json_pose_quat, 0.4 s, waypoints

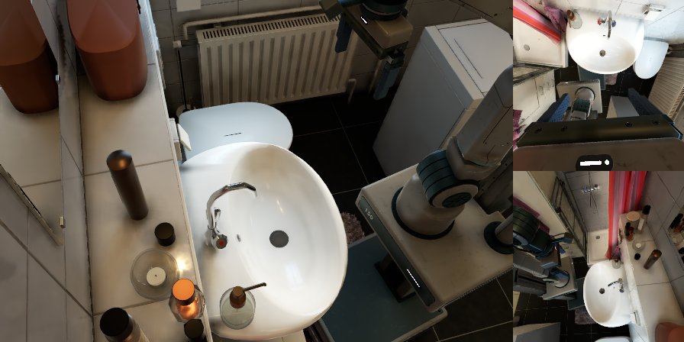R 310 -132 1497, 0 0 -100, 0 -100 0, 110. Camera 741 287 2040, -27 -47 -84, -90 44 4
{"arm": {"position": [0.310, -0.132, 1.497], "rotation": [0.001, 1.000, 0.001, 0.001], "gripper": 0.110}}

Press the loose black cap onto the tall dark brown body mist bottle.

{"arm": {"position": [0.324, -0.132, 1.489], "rotation": [0.000, 1.000, 0.005, 0.019], "gripper": 0.050}}
